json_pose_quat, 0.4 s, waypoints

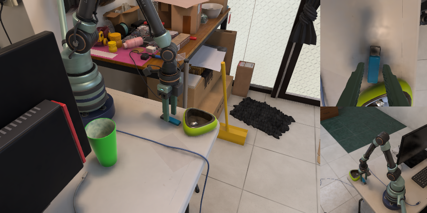R 262 -143 30, 0 0 -100, 82 58 0, 33. Camera 54 -721 541, 23 76 -61, 95 -31 -4
{"arm": {"position": [0.262, -0.143, 0.030], "rotation": [0.002, 0.460, 0.888, 0.000], "gripper": 0.033}}

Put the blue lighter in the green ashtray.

{"arm": {"position": [0.263, -0.144, 0.015], "rotation": [0.003, 0.461, 0.888, 0.000]}}
